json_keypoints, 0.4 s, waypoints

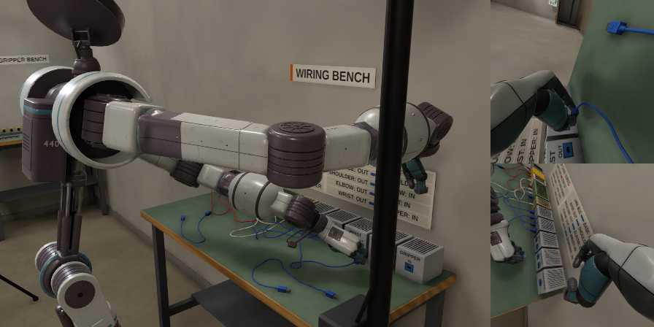R 763 -584 305, 15 -13 -98, 63 77 0, 14, tips 24 34 133, 26 83 136, 9 55 93. L 706 -433 44, 70 0 -71, -8 99 -8, 2, tips 14 -41 153, 24 -72 155, 9 -56 79. Base. Camera -370 -1276 739, 58 77 -27, 80 -60 -2
{"right": {"points": [744.3, -569.0, 422.3, 751.7, -597.5, 304.7, 773.5, -570.8, 304.6], "thumb": [23.9, 33.8, 133.3], "index": [25.7, 82.8, 135.6], "middle": [8.7, 54.6, 92.6]}, "left": {"points": [622.3, -432.5, 129.8, 705.7, -422.2, 43.4, 707.3, -443.9, 45.2], "thumb": [14.4, -41.4, 152.8], "index": [24.4, -71.6, 154.9], "middle": [8.9, -55.6, 78.5]}, "base": [0.0, 0.0, 0.000]}

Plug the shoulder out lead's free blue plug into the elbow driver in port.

{"right": {"points": [743.9, -569.0, 422.4, 751.5, -597.3, 304.8, 773.1, -571.0, 304.8], "thumb": [23.9, 33.1, 133.3], "index": [25.0, 82.1, 135.5], "middle": [8.7, 54.6, 92.7]}, "left": {"points": [588.7, -432.3, 118.7, 671.0, -412.7, 32.9, 673.8, -433.0, 33.4], "thumb": [17.6, -50.5, 150.4], "index": [25.4, -62.7, 151.9], "middle": [8.9, -55.6, 78.4]}}
